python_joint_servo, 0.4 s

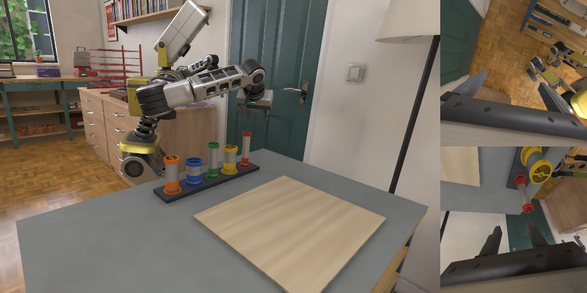R joints 77 93 -61 108 -55 77 -47, 386 -343 240, 28 58 -76, -90 44 0, 52. L joints 103 86 -74 132 -70 100 3, 299 295 226, 11 -13 -98, -74 -68 0, 110. Torso joints 310. Base. Camera 145 -1204 427, 12 94 -32, 99 -11 4
right.servo_j([1.341, 1.624, -1.063, 1.884, -0.958, 1.350, -0.824])
right.gripper.move(0.052)
left.servo_j([1.791, 1.495, -1.300, 2.312, -1.218, 1.740, 0.053])
left.gripper.move(0.110)
torso.move(0.310)
base.move(0.000, 0.000, 0.000)

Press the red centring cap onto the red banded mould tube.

right.servo_j([1.320, 1.611, -1.055, 1.674, -0.936, 1.456, -0.995])
right.gripper.move(0.092)
